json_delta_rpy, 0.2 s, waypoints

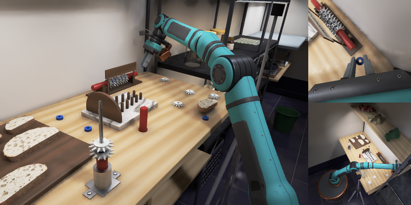R 802 -550 86, 30 35 -88, 76 -65 0, 23. Base. Camera 287 556 430, 34 -84 -42, -92 -40 6

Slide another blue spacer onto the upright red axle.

{"arm": {"position": {"x": -33.6, "y": 48.8, "z": 28.5}, "rotation": {"roll": 0.4, "pitch": -0.3, "yaw": 4.5}, "grip": 0.00}, "base": {"forward": -0.2, "left": 0.2, "turn_left": 0.0}}
